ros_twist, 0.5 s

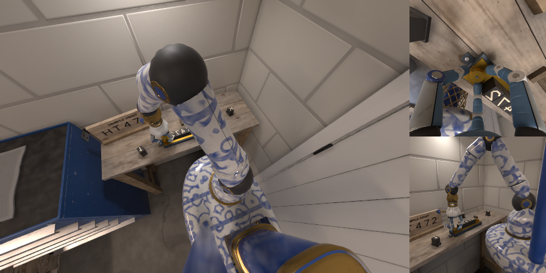R 399 204 44, 0 0 -100, 28 -96 0, 35, tips 0 -26 146, 22 13 147, -22 13 147. Base. Camera 1 128 687, 45 -17 -88, -36 -93 0

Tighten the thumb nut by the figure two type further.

twist: {linear: {x: 0.000, y: 0.000, z: 0.000}, angular: {x: 0.00, y: 0.00, z: 0.00}}
gripper: {position: 0.008}
thumb: {thumb_x: 0.000, thumb_y: 0.017, thumb_z: 0.000}
index: {index_x: -0.020, index_y: -0.013, index_z: -0.003}
middle: {middle_x: 0.021, middle_y: -0.012, middle_z: -0.002}
cmd_vel: {linear: {x: 0.000, y: 0.000}, angular: {z: 0.000}}
